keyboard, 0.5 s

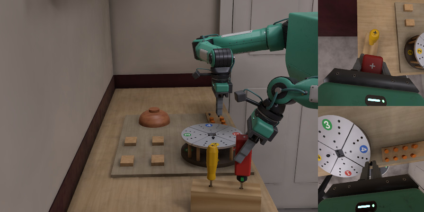R 220 497 1380, -1 100 0, 0 0 100, 10. L 208 459 934, -49 87 9, 19 0 98, 42. Base. Camera 635, -1 32 95, 100 2 0

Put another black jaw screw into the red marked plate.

R> f3 s98 x10 L> x10
